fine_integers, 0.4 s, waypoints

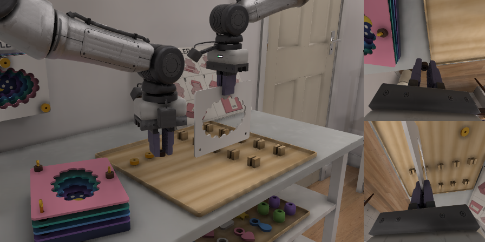R -76 -127 207, 0 0 -100, 98 -21 0, 4. L -73 138 131, 0 0 -100, -53 -85 0, 16. Base. Camera -508 675 400, 55 -78 -29, -81 -58 0
-7572,-12711,20689,-24426,-19753,-22,379,-7307,13837,13050,30175,-8694,-8,1584,0,0,0

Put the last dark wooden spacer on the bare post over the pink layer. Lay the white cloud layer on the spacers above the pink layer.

-4892,-273,20830,-24414,-19748,-38,0,-2239,28147,12733,30179,-8692,-3,0,-4,-10,-2
